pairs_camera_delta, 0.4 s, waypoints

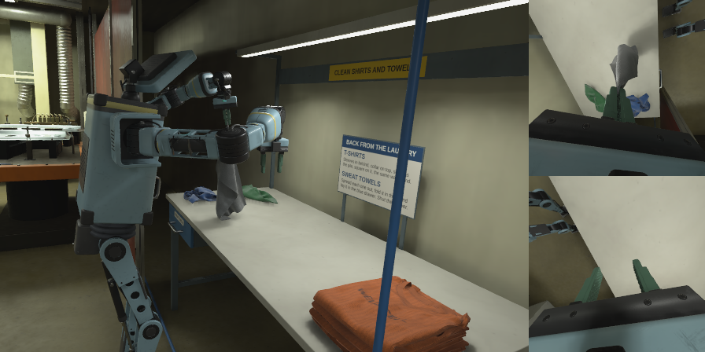R 27 -25 1405, -5 97 22, 95 -2 32, 55. L -180 -264 1786, 10 95 29, -99 10 1, 3. Base. Camera 1404, 6 -98 -20

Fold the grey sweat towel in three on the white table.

R: position x=-29 y=-10 z=+40 rotation rx=+7.7 ry=+7.7 rz=+2.0 | L: position x=+15 y=-23 z=+3 rotation rx=-0.6 ry=-9.0 rz=-4.7 grip=-1 | base forward=+0 left=+0 turn_left=+0.0
